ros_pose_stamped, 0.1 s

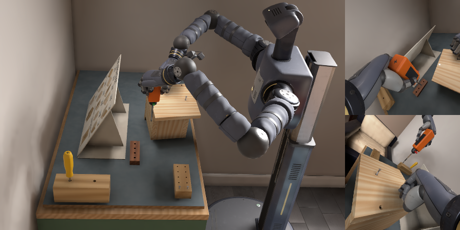R 490 -11 212, 18 29 -94, 21 92 32, 0, tips 21 44 80, 17 51 125, 7 43 74, -10 40 66, -22 39 59. L 540 244 342, 8 -29 -95, -91 37 -19, 29, tips 40 -23 122, 21 -71 126, 6 -61 122, -10 -43 56, -22 -42 51. Base. Camera 465 1508 1093, 0 -83 -55, -100 -5 8
right_pose: {position: {x: 0.4902, y: -0.0109, z: 0.2117}, orientation: {x: 0.120, y: 0.977, z: 0.157, w: 0.074}}
right_gripper: {position: 0.0000}
right_thumb: {thumb_x: 0.0212, thumb_y: 0.0440, thumb_z: 0.0805}
right_index: {index_x: 0.0167, index_y: 0.0505, index_z: 0.1252}
right_middle: {middle_x: 0.0066, middle_y: 0.0431, middle_z: 0.0742}
right_ring: {ring_x: -0.0100, ring_y: 0.0402, ring_z: 0.0662}
right_little: {little_x: -0.0223, little_y: 0.0388, little_z: 0.0594}
left_pose: {position: {x: 0.5397, y: 0.2445, z: 0.3418}, orientation: {x: 0.543, y: -0.826, z: 0.144, w: 0.046}}
left_gripper: {position: 0.0286}
left_thumb: {thumb_x: 0.0403, thumb_y: -0.0226, thumb_z: 0.1221}
left_index: {index_x: 0.0207, index_y: -0.0710, index_z: 0.1258}
left_middle: {middle_x: 0.0056, middle_y: -0.0613, middle_z: 0.1224}
left_ring: {ring_x: -0.0099, ring_y: -0.0432, ring_z: 0.0561}
left_little: {little_x: -0.0219, little_y: -0.0422, little_z: 0.0509}
base: {forward: 0.0000, left: 0.0000, turn_left: 0.000}

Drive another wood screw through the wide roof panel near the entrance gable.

right_pose: {position: {x: 0.4918, y: -0.0130, z: 0.2015}, orientation: {x: 0.121, y: 0.979, z: 0.150, w: 0.070}}
right_thumb: {thumb_x: 0.0210, thumb_y: 0.0446, thumb_z: 0.0801}
right_index: {index_x: 0.0158, index_y: 0.0522, index_z: 0.1251}
right_middle: {middle_x: 0.0066, middle_y: 0.0431, middle_z: 0.0741}
right_little: {little_x: -0.0223, little_y: 0.0388, little_z: 0.0593}
left_pose: {position: {x: 0.5737, y: 0.2845, z: 0.3295}, orientation: {x: 0.573, y: -0.808, z: 0.133, w: 0.042}}
left_gripper: {position: 0.0138}
left_thumb: {thumb_x: 0.0323, thumb_y: -0.0536, thumb_z: 0.1131}
left_index: {index_x: 0.0206, index_y: -0.0515, index_z: 0.1206}
left_middle: {middle_x: 0.0056, middle_y: -0.0534, middle_z: 0.1185}
left_ring: {ring_x: -0.0100, ring_y: -0.0434, ring_z: 0.0561}
left_little: {little_x: -0.0213, little_y: -0.0414, little_z: 0.0516}
